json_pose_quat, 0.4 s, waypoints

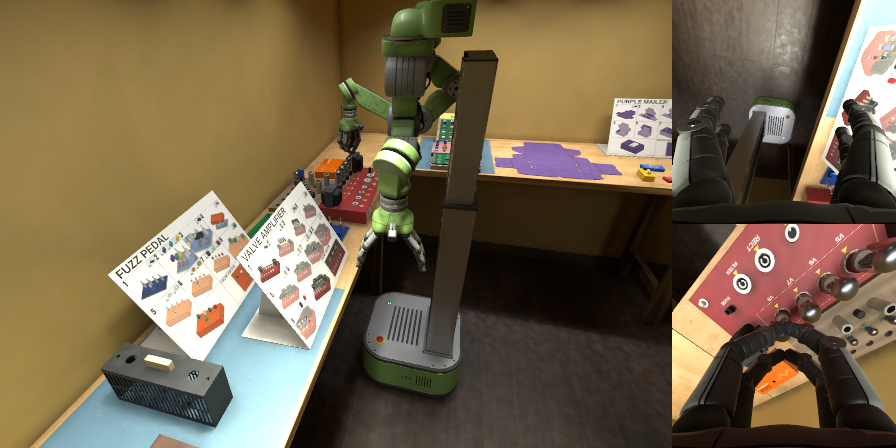R 357 -180 203, 4 -4 -100, 61 79 -1, 0, tips 18 -6 147, 18 6 147, -18 6 147, -18 -6 147. L 44 574 203, 0 0 -100, 99 12 0, 126, tips 18 74 147, 18 -74 147, -18 -74 147, -18 74 147. Base. Camera -54 1258 722, 28 -81 -51, -95 -30 -4
{"right": {"position": [0.357, -0.180, 0.203], "rotation": [0.025, 0.322, 0.946, -0.014], "gripper": 0.000, "thumb": [0.018, -0.006, 0.147], "index": [0.018, 0.006, 0.147], "middle": [-0.018, 0.006, 0.147], "ring": [-0.018, -0.006, 0.147]}, "left": {"position": [0.044, 0.574, 0.203], "rotation": [0.000, 0.665, 0.747, 0.001], "gripper": 0.126, "thumb": [0.018, 0.074, 0.147], "index": [0.018, -0.074, 0.147], "middle": [-0.018, -0.074, 0.147], "ring": [-0.018, 0.074, 0.147]}, "base": [0.000, 0.000, 0.000]}

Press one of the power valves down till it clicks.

{"right": {"position": [0.350, -0.178, 0.173], "rotation": [0.002, 0.342, 0.940, 0.001], "thumb": [0.018, -0.002, 0.145], "index": [0.018, 0.000, 0.144], "middle": [-0.018, 0.002, 0.145], "ring": [-0.018, 0.000, 0.144]}, "left": {"rotation": [0.000, 0.665, 0.747, 0.002]}}
